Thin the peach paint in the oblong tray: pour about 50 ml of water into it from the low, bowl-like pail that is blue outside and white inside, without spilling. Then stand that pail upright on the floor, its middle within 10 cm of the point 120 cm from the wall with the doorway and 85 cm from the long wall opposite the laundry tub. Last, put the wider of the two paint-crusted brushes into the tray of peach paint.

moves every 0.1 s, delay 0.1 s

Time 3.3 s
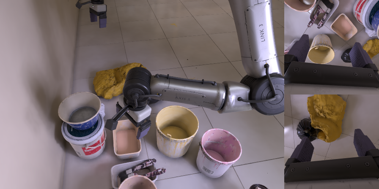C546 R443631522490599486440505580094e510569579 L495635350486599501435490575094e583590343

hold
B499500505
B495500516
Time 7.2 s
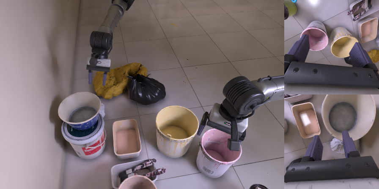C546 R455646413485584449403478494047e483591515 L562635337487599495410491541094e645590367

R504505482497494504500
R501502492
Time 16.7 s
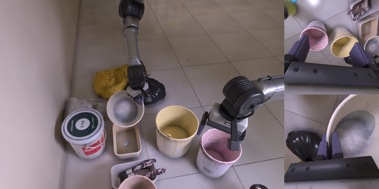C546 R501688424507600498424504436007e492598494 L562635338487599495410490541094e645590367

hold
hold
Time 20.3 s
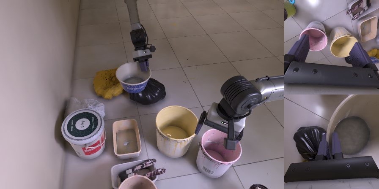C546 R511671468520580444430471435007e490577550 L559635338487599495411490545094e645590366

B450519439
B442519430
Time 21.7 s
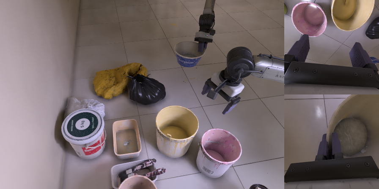C546 R596672512489580441406472479007e620577593 L571635375487599503446491584094e656590355

hold
hold
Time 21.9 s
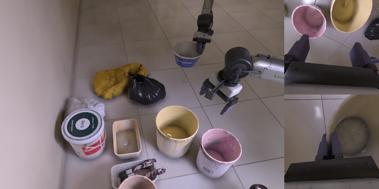C546 R593672511488580441406471479007e619577593 L569635374486599503446490584094e656590355

hold
hold
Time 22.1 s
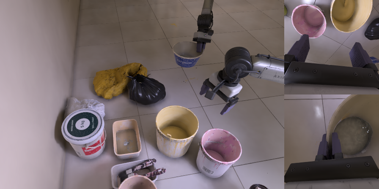C546 R594672511489580441406472479007e619577593 L570635375487599503446490584094e656590355

hold
hold
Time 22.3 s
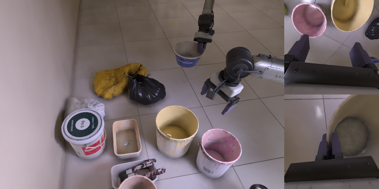C546 R595672511489580441406472479007e619577593 L571635375487599503446490584094e656590355

hold
hold
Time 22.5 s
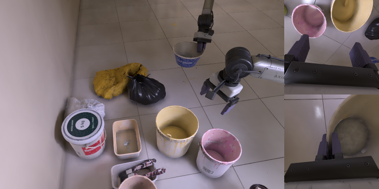C546 R594672511489580441406472479007e619577593 L570635375487599503446490584094e656590355

hold
hold
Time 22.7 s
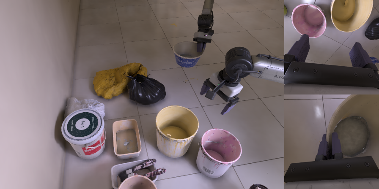C546 R594672511489580441406472479007e619577593 L570635375487599503446490584094e656590355

hold
hold
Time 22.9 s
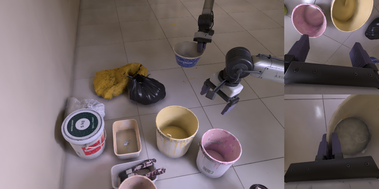C546 R595672511489580441406472479007e619577593 L570635375487599503446490584094e656590355

hold
hold
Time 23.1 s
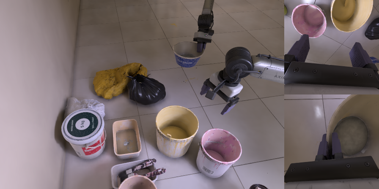C546 R594672511489580441406472479007e619577593 L570635375487599503446490584094e656590355

hold
hold
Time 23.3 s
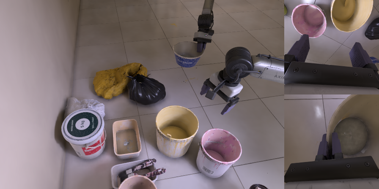C546 R594672511489580441406472479007e619577593 L570635375487599503446490584094e656590355

R500500500
R502504501500502501500
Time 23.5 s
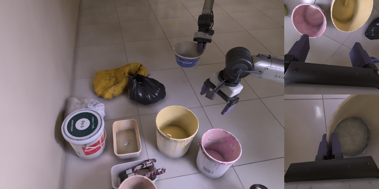C546 R594672511489580441406472479007e619577593 L570635375487599503446490584094e656590355

R505510503500505501500
R511521506500509500500
